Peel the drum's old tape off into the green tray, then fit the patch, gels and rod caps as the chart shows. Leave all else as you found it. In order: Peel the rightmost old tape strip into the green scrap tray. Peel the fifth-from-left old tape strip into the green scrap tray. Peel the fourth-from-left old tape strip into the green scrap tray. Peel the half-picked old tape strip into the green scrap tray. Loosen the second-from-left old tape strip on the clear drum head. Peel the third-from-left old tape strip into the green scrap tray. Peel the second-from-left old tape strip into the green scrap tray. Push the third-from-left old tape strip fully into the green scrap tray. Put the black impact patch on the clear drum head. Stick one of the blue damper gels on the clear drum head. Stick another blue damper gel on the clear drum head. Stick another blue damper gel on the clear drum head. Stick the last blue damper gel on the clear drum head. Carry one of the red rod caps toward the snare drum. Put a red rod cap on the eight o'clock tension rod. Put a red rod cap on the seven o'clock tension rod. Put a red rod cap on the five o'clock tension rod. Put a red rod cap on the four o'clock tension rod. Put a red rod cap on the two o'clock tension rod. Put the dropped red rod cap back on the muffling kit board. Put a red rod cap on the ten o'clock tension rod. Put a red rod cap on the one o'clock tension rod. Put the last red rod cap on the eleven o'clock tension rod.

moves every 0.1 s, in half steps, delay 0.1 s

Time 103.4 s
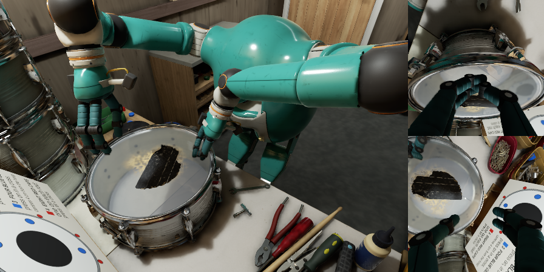C540 R447576342498597475492475403060t500461646i512538647m488538647e431546425 L491622372458591495502495400000t500497639i512510638m488501644e561543322

R485484504502516499500
R492490500502508499500
R498500499500502500500
R497502497
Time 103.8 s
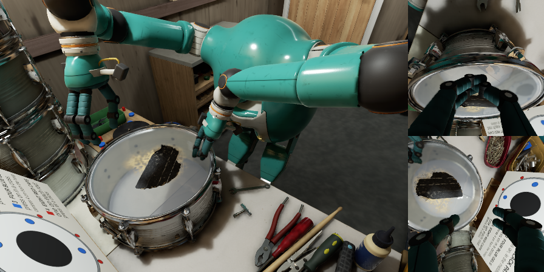C540 R445573343495597476482476405060t500461646i512538647m488538647e432543425 L491622372458591495502495400000t500497639i512510638m488501644e561543322

hold
R499504498t500496500i500504500m500504500
R504514507502494499500t500487500i500513500m500513500
R511526516502488499500t500480500i500520500m500520500
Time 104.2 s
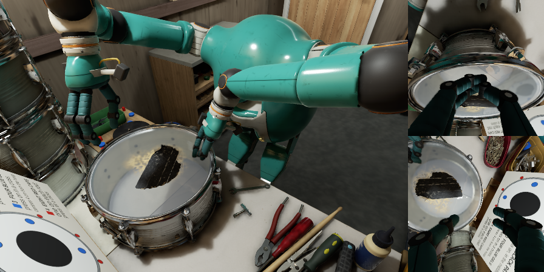C540 R446574344496597476484476404068t500457646i512542647m488542647e431543426 L491622372458591495502495400000t500497639i512510638m488501644e561543322

R519542530502480499500t500475500i500525500m500525500
R528558542502472501500t500476500i500522500m500525500
R534574555504464501500t500483500
R540584564506460498500t500492499i500509499e464538541
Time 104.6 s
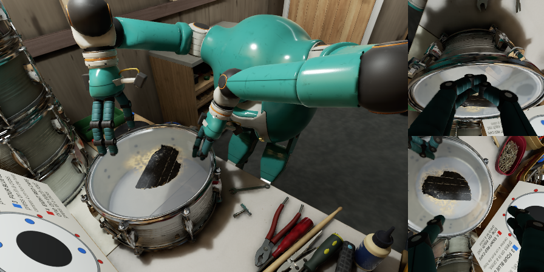C540 R451583352499597477500477403122t500430646i512568647m488570647e426548431 L491622372458591495502495400000t500497639i512510638m488501644e561543322

R543586565506458498500t500497499
R543584565506458500500
R539578558504462501500t500499500
R532566547504468501500
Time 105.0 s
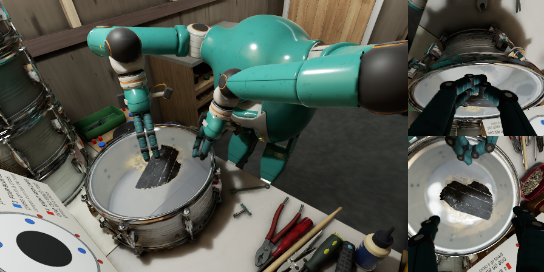C540 R461602366505598481531481407126t500425645i512574646m488574647e419557439 L491622372458591495502495400000t500497639i512510638m488501644e561543322

R522548533504478499500
R514532521502486499500
R507518511502492499500
hold
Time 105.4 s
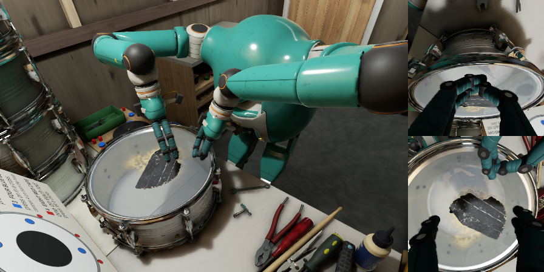C540 R466611374507598484545482412126t500425646i512574646m488574647e417562443 L491622372458591495502495400000t500497639i512510638m488501644e561543322

hold
hold
R504510491500494500500
R510520485500488500500
R508526485500490500500
